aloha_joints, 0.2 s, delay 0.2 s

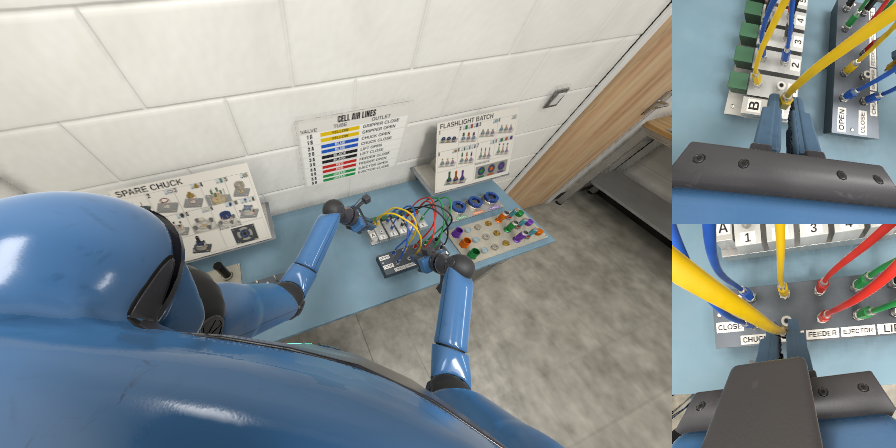R joints -2 6 93 24 -73 -45, 569 -110 959, 42 41 -81, 71 -71 1, 11. L joints -1 14 84 35 -69 127, 628 90 990, 46 -54 -71, -76 -65 -1, 12. Torso joints 818. Base. Head 22 55. Camera 97 28 1733, 53 21 -82, 37 -93 0
[-0.016, 0.253, 1.459, 0.603, -1.201, 2.213, 0.13, -0.037, 0.109, 1.623, 0.422, -1.269, -0.781, 0.12, 0.818, 0.000, 0.000, 0.000, 0.383, 0.959]

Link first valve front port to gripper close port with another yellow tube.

[-0.030, 0.296, 1.272, 0.643, -1.079, 2.143, 0.00, -0.047, 0.128, 1.588, 0.428, -1.254, -0.785, 0.01, 0.818, 0.000, 0.000, 0.000, 0.382, 0.959]
